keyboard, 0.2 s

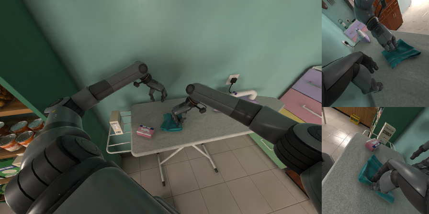R 108 503 399, 9 99 -10, -99 10 13, 0, tips 17 36 125, 24 52 125, 6 51 126, -13 48 121. L -19 433 525, 0 100 0, -100 0 0, 40, tips 17 -19 124, 26 -75 125, 6 -75 125, -15 -75 121. Camera 1403, 0 69 73, 100 0 0

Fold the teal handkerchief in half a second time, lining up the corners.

R> thumb 0 1 -1 index 0 -1 0
